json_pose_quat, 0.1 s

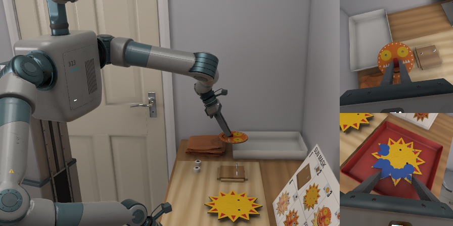R 582 -221 21, 44 32 -84, 58 -81 0, 111. L 512 569 143, 44 8 -89, 19 -98 0, 19. Base. Camera 968 -1095 861, -39 86 -33, 92 40 -5
{"right": {"position": [0.582, -0.221, 0.021], "rotation": [0.087, -0.913, -0.294, -0.268], "gripper": 0.111}, "left": {"position": [0.512, 0.569, 0.143], "rotation": [0.021, -0.968, -0.091, -0.232], "gripper": 0.019}, "base": [0.000, 0.000, 0.000]}

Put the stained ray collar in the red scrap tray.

{"right": {"rotation": [0.088, -0.913, -0.294, -0.270], "gripper": 0.123}, "left": {"gripper": 0.012}}
